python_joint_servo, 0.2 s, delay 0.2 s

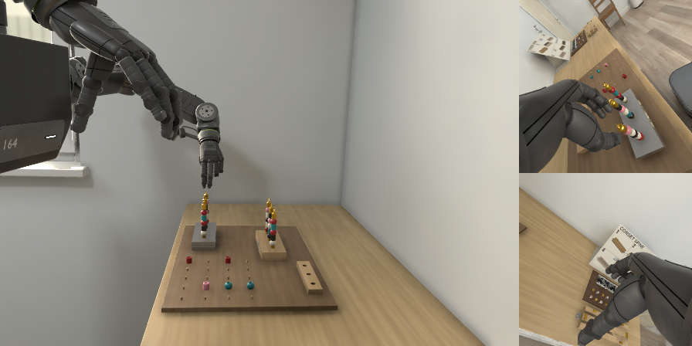R joints 142 81 -117 128 -96 79 -133, 435 -307 378, 0 0 -100, 100 0 0, 81, tips 13 -10 103, 18 89 104, 3 90 105, -11 90 102, -24 88 86. L joints 27 98 -48 108 130 -54 -79, 366 387 162, 0 0 -100, -31 95 0, 31, tips 12 -18 105, 20 -61 105, 5 -61 106, -8 -34 55, -17 -33 50. Torso joints 812. Base. Camera 608 -711 416, -8 98 -20, 100 9 3
right.servo_j([2.473, 1.408, -2.042, 2.226, -1.671, 1.373, -2.323])
right.gripper.move(0.081)
right.move_thumb(0.013, -0.010, 0.103)
right.move_index(0.018, 0.089, 0.104)
right.move_middle(0.003, 0.090, 0.105)
right.move_ring(-0.011, 0.090, 0.102)
right.move_little(-0.024, 0.088, 0.086)
left.servo_j([0.466, 1.708, -0.840, 1.889, 2.272, -0.940, -1.380])
left.gripper.move(0.031)
left.move_thumb(0.012, -0.018, 0.105)
left.move_index(0.020, -0.061, 0.105)
left.move_middle(0.005, -0.061, 0.106)
left.move_ring(-0.008, -0.034, 0.055)
left.move_little(-0.017, -0.033, 0.050)
torso.move(0.812)
base.move(0.000, 0.000, 0.000)

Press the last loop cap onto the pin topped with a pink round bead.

right.servo_j([2.472, 1.406, -2.043, 2.225, -1.671, 1.372, -2.323])
left.servo_j([0.540, 1.932, -0.992, 2.029, 2.394, -0.698, -1.231])
left.gripper.move(0.059)
left.move_thumb(0.013, -0.003, 0.105)
left.move_index(0.020, -0.075, 0.105)
left.move_middle(0.005, -0.075, 0.106)
